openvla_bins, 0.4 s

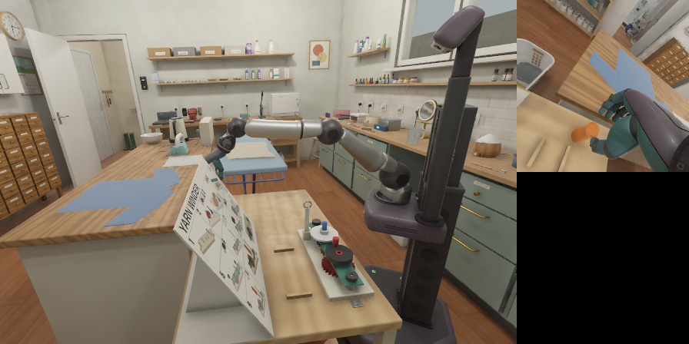R -185 38 967, 4 94 33, -100 3 3, 45, tips 15 17 124, 21 76 125, 4 76 125, -13 77 121, -27 79 110. Base. Camera 469, -4 -94 -33

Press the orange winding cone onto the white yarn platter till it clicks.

131 153 137 129 129 126 118 128 128 128 128 128 128 128 128 128 128 128 128 128 128 128 128 128 128
